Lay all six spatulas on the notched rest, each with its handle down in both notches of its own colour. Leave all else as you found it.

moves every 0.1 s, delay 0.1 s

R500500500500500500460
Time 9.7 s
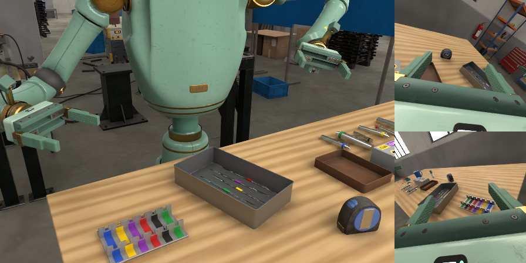C525 R443566393594507465465503406110e390566484 L583551456486513402404476511110e626501558

R503500500501501502460
R508501501503502504460
R515502502505504507460
R520502501507506510460
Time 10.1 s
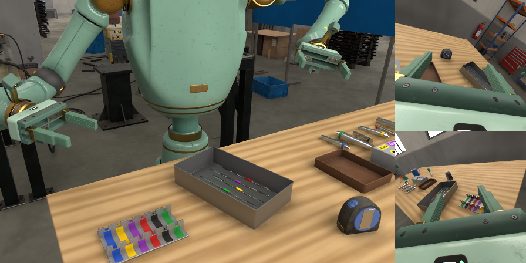C525 R446566393592512464463505407055e390566484 L583551456486513402404476511110e626501558

R523503501508507512472
R524503502509507513500
R524502503509507513500
R524502503509508513500
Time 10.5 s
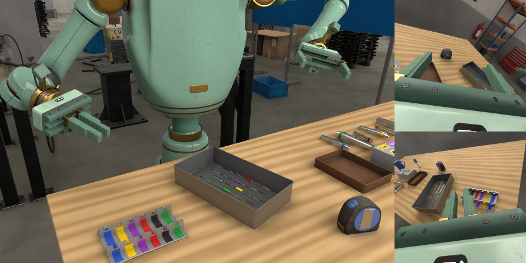C525 R456568393584534458452508412013e387564484 L583551456486513402404476511110e626501558

R524502503509508513500
R524502502509507513500
R523503502509507513500e508496470
R523502503509508513500
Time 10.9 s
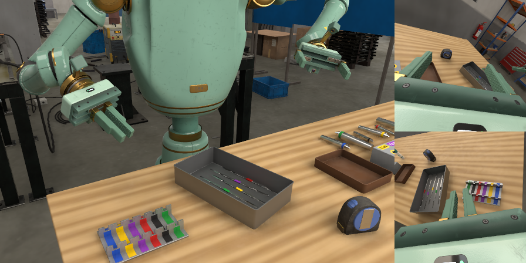C525 R467569394570555455441509419013e385560475 L583551456486513402404476511110e626501558

R523502503509508513500
R522502503509508513500
R523501503509508513500
R525500504509507513500e520476453
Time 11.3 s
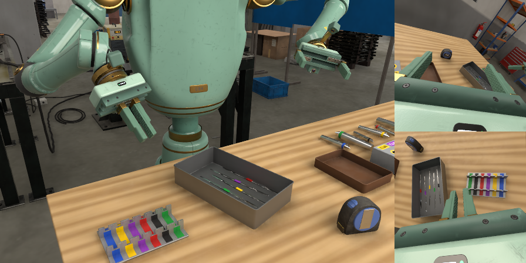C525 R478570396552573456430507429013e392557460 L583551456486513402404476511110e626501558

R524501504509506512500e515461449
R520501504509507512500e518459453
R515501504508506510500e521469465
R512500503505504507500e519481478
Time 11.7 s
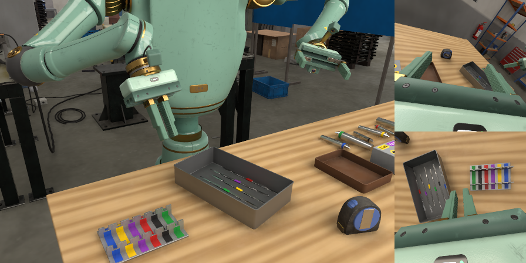C525 R487571397533587462422502437013e401544439 L583551456486513402404476511110e626502558

R507500502503502504500e513490488
R503499501
hold
hold
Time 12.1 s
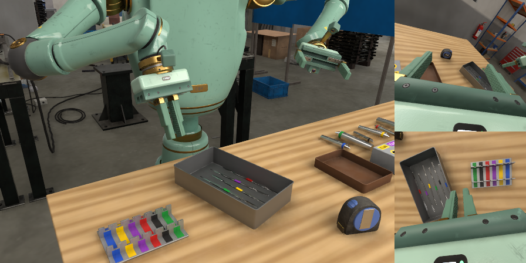C525 R490571398527590465420500440013e406539432 L583551456486513402404476511110e626501558

R501501501
R508507502501498501500e507499496
R517516504502497502500e514497492
R527525506503495503500e523496489
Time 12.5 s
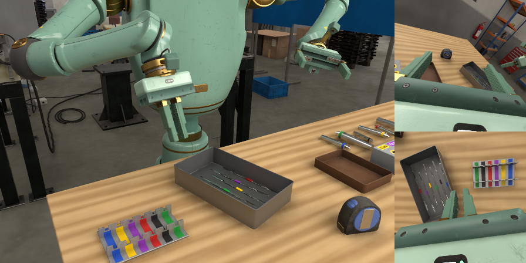C525 R492574398527590466421500438013e408538432 L583551457486513402404476511110e626501558

R534531508504493504500e530496488
R536533509504492504500e534495488
R535532508504493503500e535494489
R528526507503494502500e529494492
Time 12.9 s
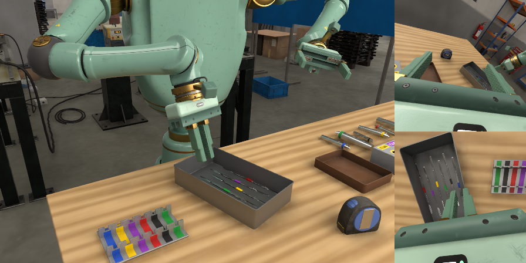C525 R507588401524594474428499430013e420537427 L583551456486513402404476511110e626501558

R519517505502496501500e521496495
R509508503501498501500e511498498
Re503499500
hold
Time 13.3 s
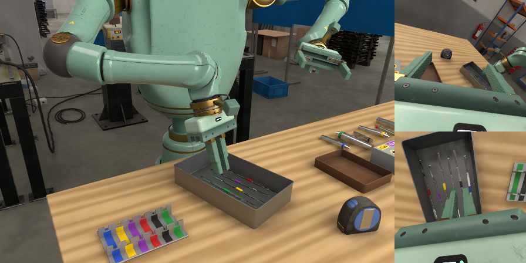C525 R514594403522595478432499427013e430535424 L583551456486513402404476511110e626501558

R500500500
R501501500
R502508498
R504517495
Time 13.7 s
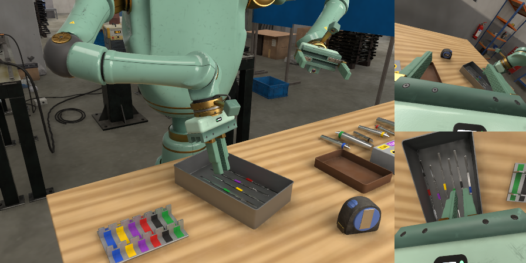C525 R514595403523595478432499427013e430535424 L583551456486513402404476511110e626501558

R506523493
R507525493500500499500
R505520495
R503513497
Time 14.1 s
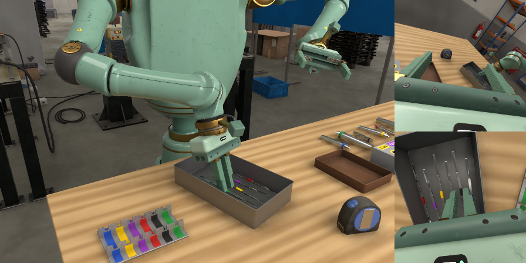C525 R517605400523595479432500427013e434540426 L583551456486513402404476511110e626501558

R501509499
R501508500
R501505500
hold
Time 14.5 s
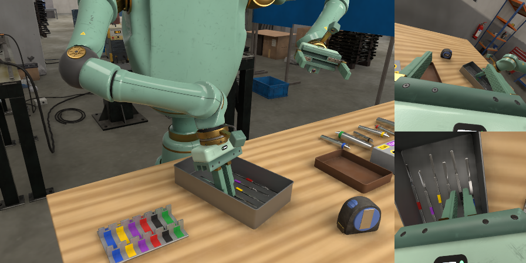C525 R518609399523595478432500427013e436542427 L583551456486513402404476511110e626501558

hold
R499500500500500500487
hold
hold
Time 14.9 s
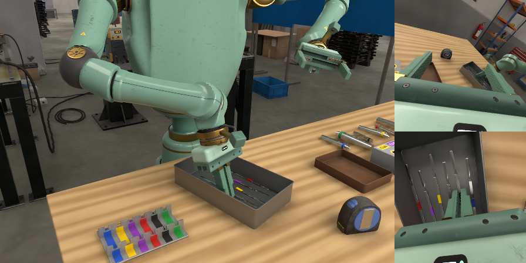C525 R518609399523595478432500427005e436542427 L583551456486513402404476511110e626501558

R500500500
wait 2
R500491500
R500481500
R498470499
R496464498
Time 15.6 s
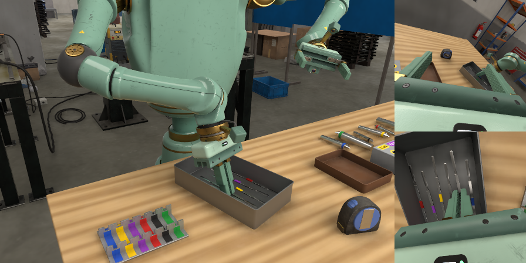C525 R518605399524595478432500427005e435540426 L583551456486513402404476511110e626501558

R495469497
R496478498
R497489499
hold
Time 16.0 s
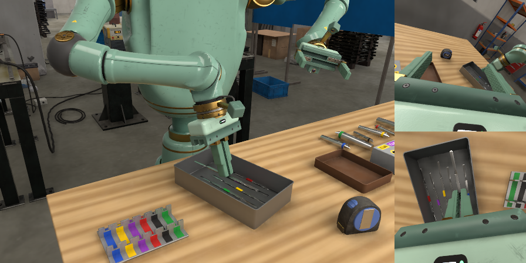C525 R516593398523595478432500427005e432534423 L583551456486513402404476511110e626501558

hold
R491499493500503500500
R480499485500506500500
R468499477500508500500
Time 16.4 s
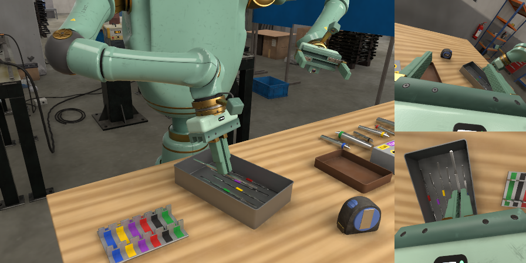C525 R514592397523595478430500428005e431533423 L583551456486513402404475511110e626501558

R460500472500510500500
R456501469500513500500
R456504469500514500500
R459510471500511500500
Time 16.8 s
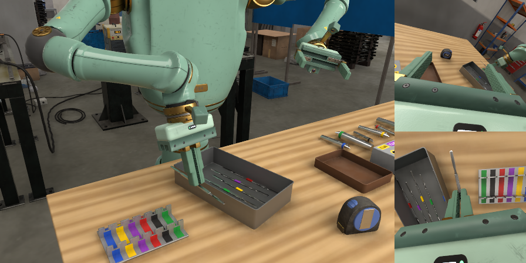C525 R498592385519595475420500440005e420532425 L583551456486513402404476511110e626501558

R465517475500507500500
R478521485499504500500
R491520494
R498512499
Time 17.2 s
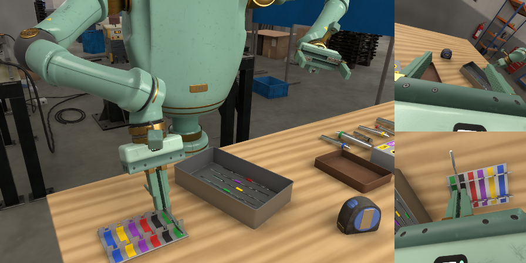C525 R483599375516595473413501450005e414534427 L583551456486513402404476511110e626501558

R500503500500500501500
hold
hold
R500500501
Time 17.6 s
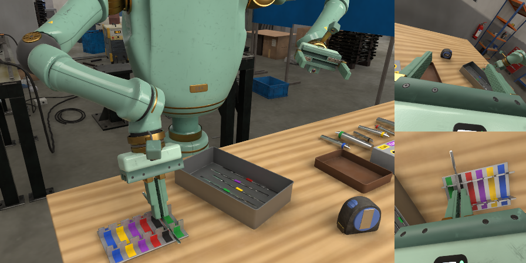C525 R483602374516595472413500450005e414535427 L583551456486513402404476511110e626501558

R500501501
R499503501
R499504501
R499504501
R500504500
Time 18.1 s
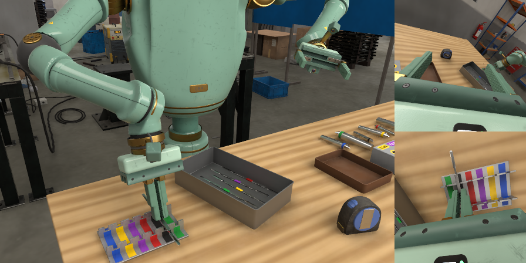C525 R483603374515595473413500450005e414535428 L583551456486513402404476511110e626501558

R500504500
R500504500
R500504500500500499510
R500502500500500499508
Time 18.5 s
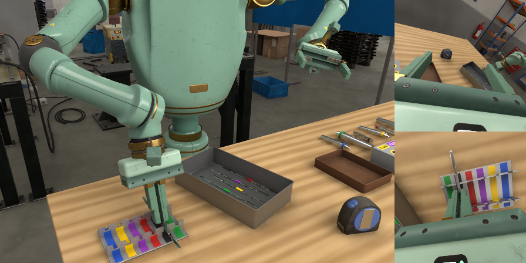C525 R483605374516595473413500450005e415536428 L583551456486513402404476511110e626501558

R499500501500500500500
hold
hold
hold
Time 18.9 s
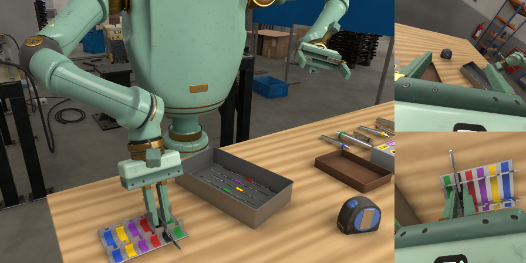C525 R483606375516595473413500450013e415537428 L583551456486513402404476511110e626501558

R500488500
R502476502
R510469512500499500500
R521469523500497500500
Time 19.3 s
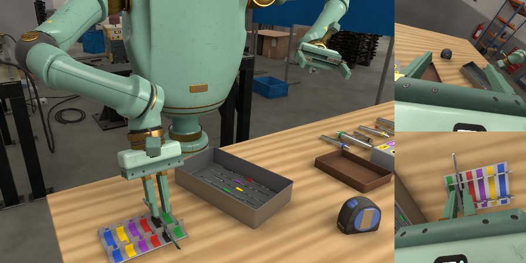C525 R483599375516595472413500450013e414534428 L583551456486513402404476511110e626501558

R530478532500494500500
R536489538501491500500
R538496541501490501500
R537499541500491501500
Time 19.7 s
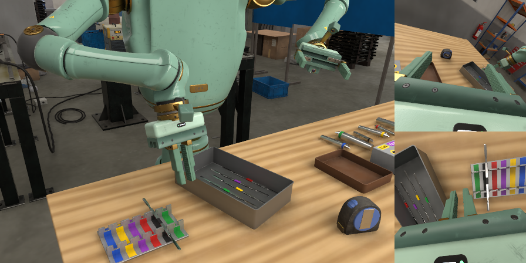C525 R497591390519595474419500441013e417531425 L583551456486513402404476511110e626501558

R537501541500491500500
R535503538501491500500
R526507528501494500500e521503498
R516508518e514500498
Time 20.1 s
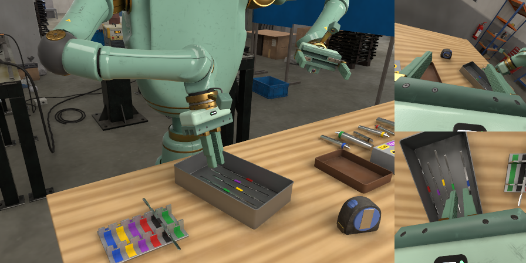C525 R513592407521595477428500431013e428533424 L583551456486513402404476511110e626501558

R507506509e507499499
hold
hold
hold
R502508497
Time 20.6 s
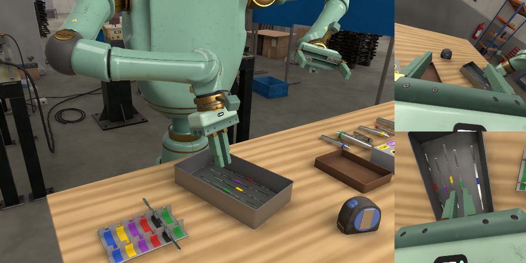C525 R515594410522595478428500431013e432533423 L583551456486513402404476511110e626501558

R504517495
R506524493
R506525492e509509504
R505520495e508504502
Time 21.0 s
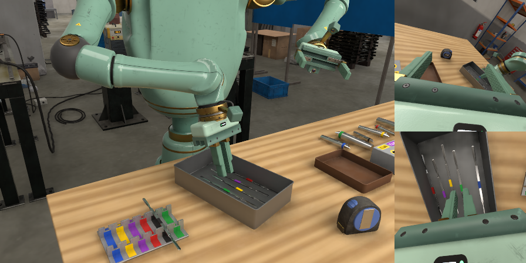C525 R517601408521595478428500431013e434537425 L583551456486513402404476511110e626501558

R502513497e505501501
R501510498e503502501
R501508499
R500504500
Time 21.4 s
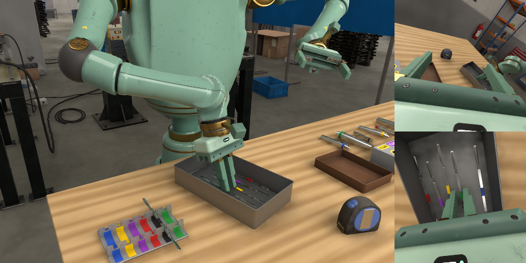C525 R519608406521595478428500431013e437538425 L583551456486513402404476511110e626501558

hold
hold
R500500500500500500487
hold
hold
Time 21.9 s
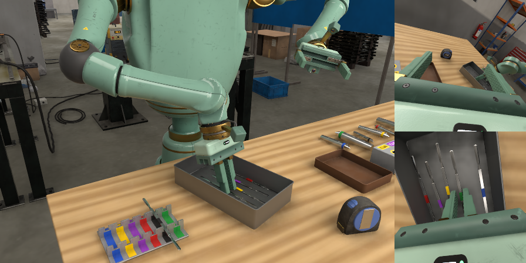C525 R519609406522595478428500431013e437539426 L583551456486513402404476511110e626501558

hold
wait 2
R499489500
R499477499
R495467494
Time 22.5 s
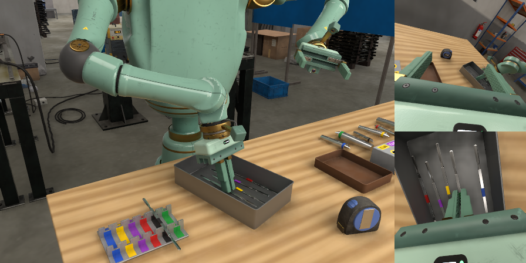C525 R519608406522595478428500431005e437538425 L583551456486513402404476511110e626501558

R490463489500500500500
R488471486
R489483487
R494492493
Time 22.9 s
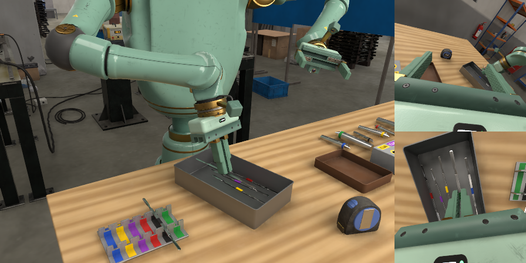C525 R515594402522595477428500431005e432530422 L583551456486513402404476511110e626501558

R498496498
hold
hold
R493500494500502500500
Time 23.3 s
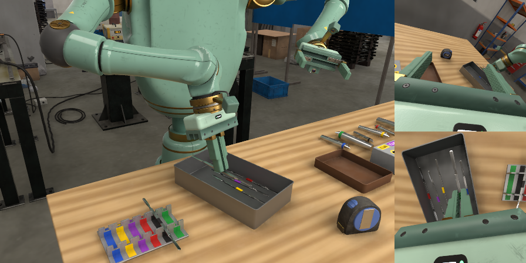C525 R514592400522595478428500431005e431528422 L583551456486513402404476511110e626501558

R484500486500504500500
R475499478500507500500
R467500472500509500500
R464502470500511500500
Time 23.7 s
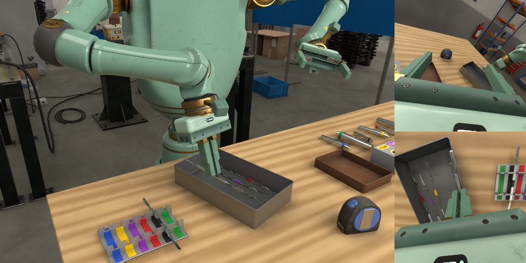C525 R507592394520595476424500435005e426528422 L583551456486513402404476511110e626501558

R464505470500512500500
R468512472499510500500
R473519478499505500500
R484519487500502500500
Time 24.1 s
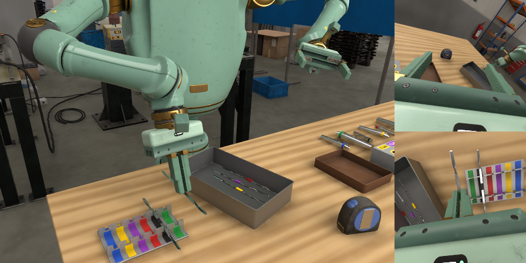C525 R492595381516595474414500448005e418528424 L583551456486513402404476511110e626501558

R494517495
R499509499
R500503501
hold
